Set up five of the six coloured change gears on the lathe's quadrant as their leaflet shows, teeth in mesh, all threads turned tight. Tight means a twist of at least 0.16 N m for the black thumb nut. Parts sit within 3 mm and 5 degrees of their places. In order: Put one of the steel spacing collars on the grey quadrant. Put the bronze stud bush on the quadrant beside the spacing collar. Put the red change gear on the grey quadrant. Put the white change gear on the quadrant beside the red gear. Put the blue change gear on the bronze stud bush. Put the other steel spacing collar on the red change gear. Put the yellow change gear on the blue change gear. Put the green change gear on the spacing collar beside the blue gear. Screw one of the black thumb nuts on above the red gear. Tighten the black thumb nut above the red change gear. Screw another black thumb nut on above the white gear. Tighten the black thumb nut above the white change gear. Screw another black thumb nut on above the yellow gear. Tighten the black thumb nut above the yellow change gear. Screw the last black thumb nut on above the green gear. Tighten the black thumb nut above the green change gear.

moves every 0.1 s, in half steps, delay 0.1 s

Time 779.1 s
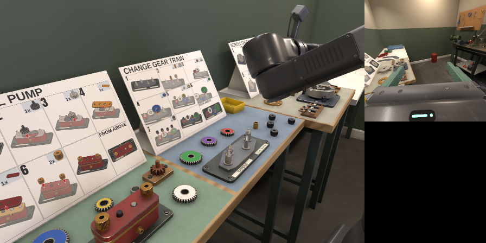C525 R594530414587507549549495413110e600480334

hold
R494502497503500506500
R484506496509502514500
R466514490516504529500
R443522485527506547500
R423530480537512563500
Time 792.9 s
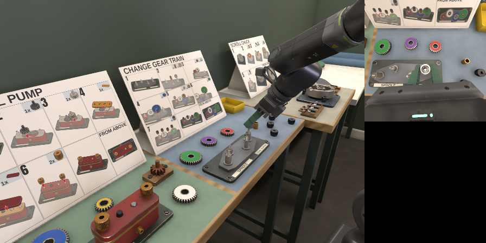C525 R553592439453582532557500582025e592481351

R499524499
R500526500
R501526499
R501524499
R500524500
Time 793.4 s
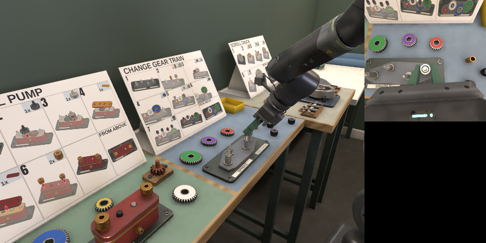C525 R553599438453582532557500582025e590482356

R500520500
R500512500
R500508500
hold
hold
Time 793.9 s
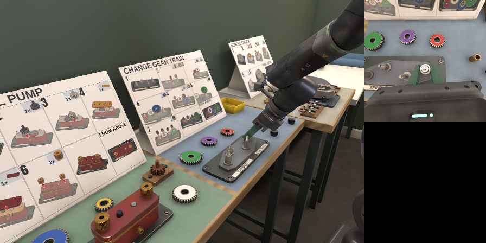C525 R553603439453582532557500582025e589483360

R500500500500500500518
hold
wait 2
R500500497
hold
hold
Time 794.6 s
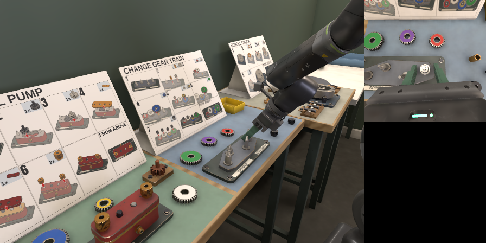C525 R553604439453582532557500582043e589483360

hold
R500492500
R503482500
R511468502
R523456511500502500500
R533454532500504500500
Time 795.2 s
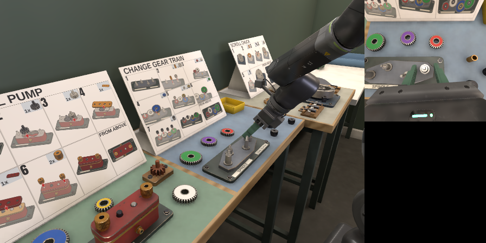C525 R554600439453582532557500582043e590482357

R539462558500506500495
R539478587500506497500
R536496602500506497500
R533508599500508500500
R531514587500506500500
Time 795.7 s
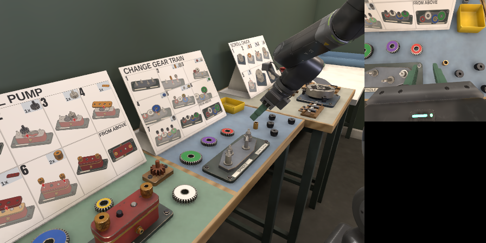C525 R564592457455583534561500579038e592484365

R523512560500504500500
R515510534
R507504513
hold
hold
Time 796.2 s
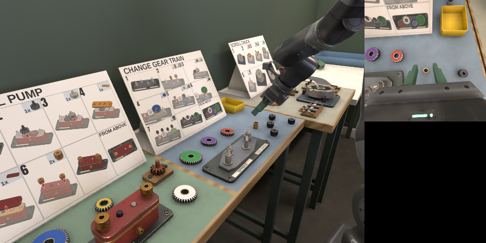C525 R569595472456583535563501577038e592489378

hold
hold
hold
R498498496
hold
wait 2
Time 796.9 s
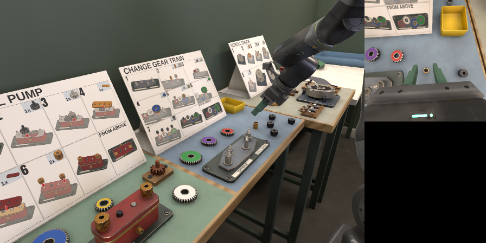C525 R569595472456583535563500577038e592488377

R500504497
R500512497
R500524500
R500532500
R500536497
R500534497
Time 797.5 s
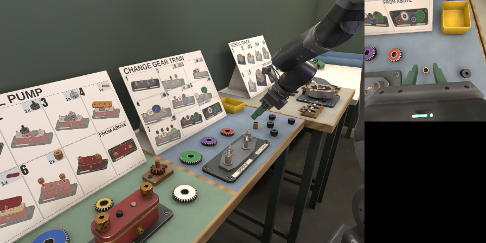C525 R569600472456583535563500577038e592490381

R500530497501502499500
R500524497
R500516497500500500500
R501508499500500500462
hold
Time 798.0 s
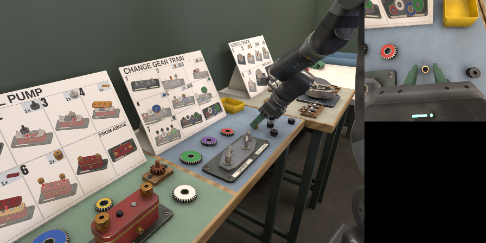C525 R569608472457583536564500577038e591492385

hold
hold
hold
hold
hold
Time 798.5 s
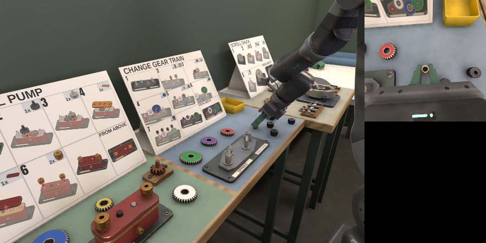C525 R569609472457583536564500577016e591492385

hold
R498492496
R497480492500498500500
R491460480500496500500
R486440468500496500500
R479424450500494500500
R470420433500490500500
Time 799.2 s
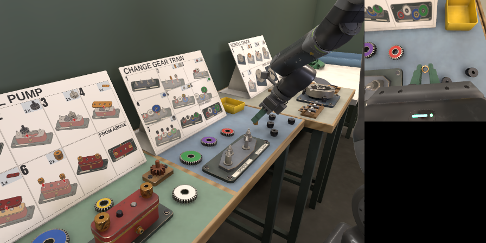C525 R568601468456583535562500578016e591489378

R464432419500490500500
R459452406500490500500
R453476398500490500500
R452498394500488500500
R456510401499490501500
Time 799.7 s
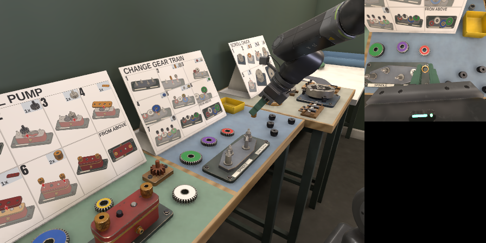C525 R558586446454583531555499583016e593481352

R462514415499492501500
R474512440500494500500
R485508464500496500500
R492504485
R497502494
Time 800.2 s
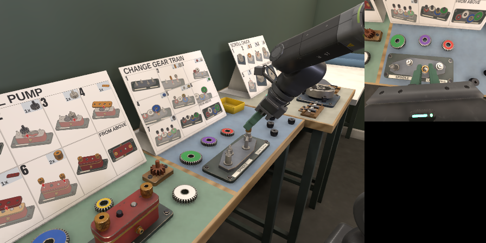C525 R549589426452583528550499587016e596480340

hold
hold
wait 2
R500500503
hold
R501500501
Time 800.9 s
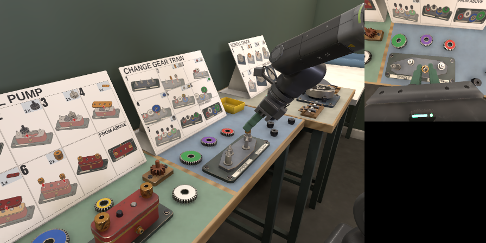C525 R549589425451583528549500587016e596480340

hold
hold
hold
R499504499
R499510499
R499516499
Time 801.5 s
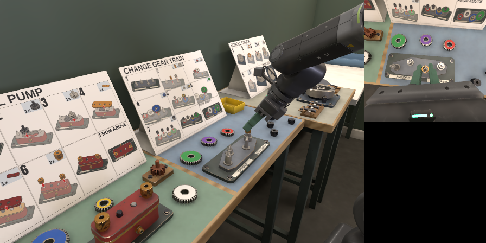C525 R549589426451583528549500587016e595480340

R499522499
R499526499
R500528500
R501528499
R501526499
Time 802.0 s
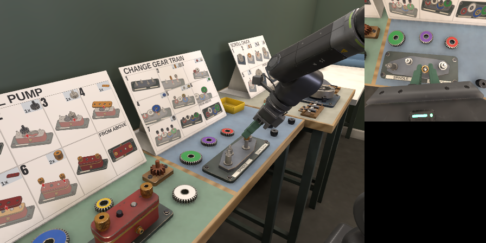C525 R548596426451583528549500587016e593480345

R500524500
R500522500
R499514499
R499508499
hold
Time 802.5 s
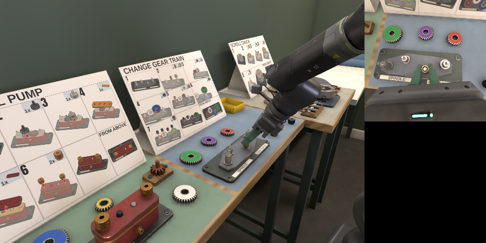C525 R549602426452583528549500587016e591481351

hold
R500500500500500500517
hold
hold
hold
hold
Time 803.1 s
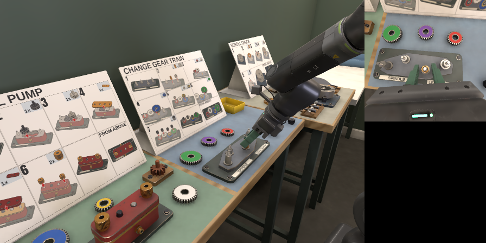C525 R549602426451583528549500587033e591481351

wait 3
R500494497
R500488500
R500476503500498500500
R499468510499496499500
R494464527499490499500
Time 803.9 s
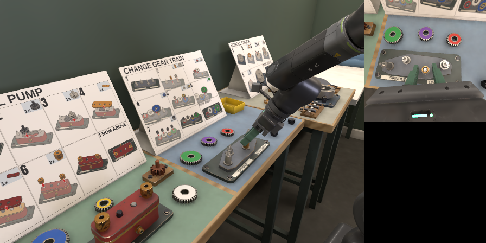C525 R548599426451583528549500587033e592481349

R487464548500484500539
R482474568499478499500
R480486583499472499500
R480502588500470500500
R480516585501470501500
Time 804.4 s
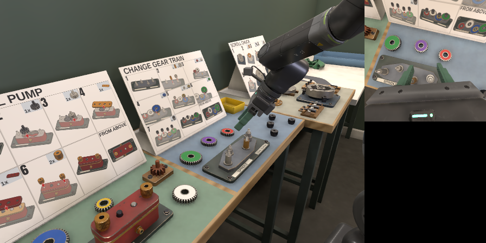C525 R545592441448584518533500594070e589483359

R481528573501472501500
R485534560501476501500
R490526540501484501500
R494516521501490501500
R497506509
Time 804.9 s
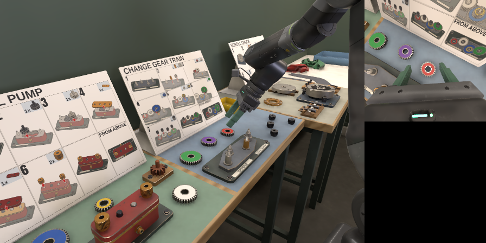C525 R540599459445583505510500600072e583492383

hold
hold
hold
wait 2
R500498494
hold
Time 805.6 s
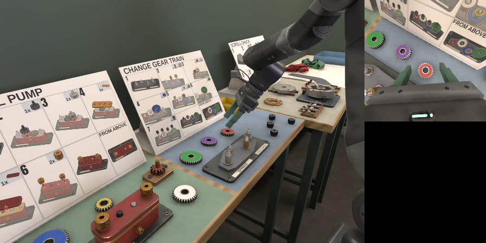C525 R540600461445583505508500600072e582493385

hold
hold
R501504499500502500500
R501512499500506500500
R501524499500510500500
R500532500500510500500
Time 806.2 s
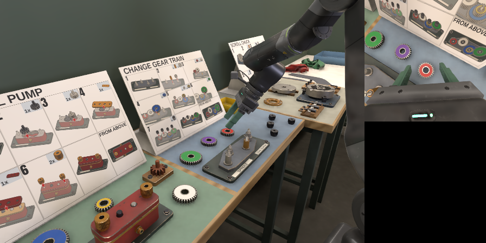C525 R540601460445583506510500599072e582493385

R500532500500508500500
R501528499
R500520497500502500500
R500510497501502501460
R500502497501500501460
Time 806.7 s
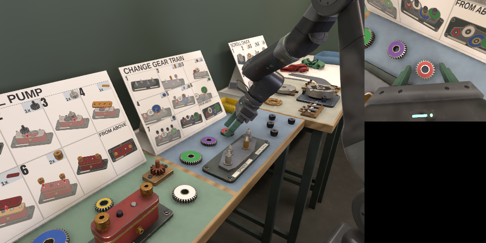C525 R540609461445583509516500599072e581495388

R501500499500500500460
hold
R500498497
R500496497500500500460
R500496497500500500490
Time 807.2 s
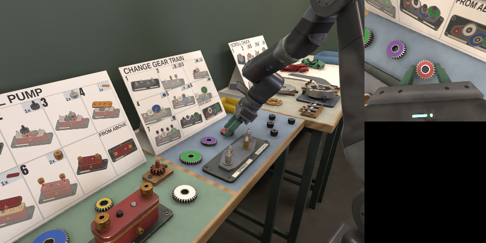C525 R540610461445583509517500599051e581496389

R501498499501500499490
R501498499501500499490
hold
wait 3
R498492496
R500482492
